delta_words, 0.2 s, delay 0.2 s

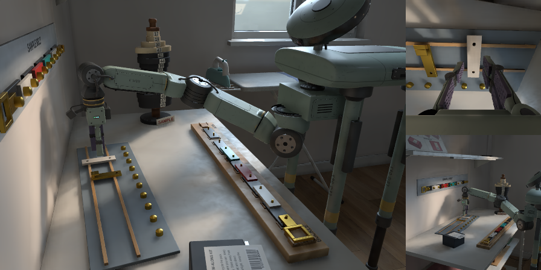R -338 449 1011, 0 100 0, -39 0 92, 40. Base. Camera 514, 1 37 93, 100 -2 0

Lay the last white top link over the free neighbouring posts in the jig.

R left 4 down 4 near 1 cw 1 B500500500
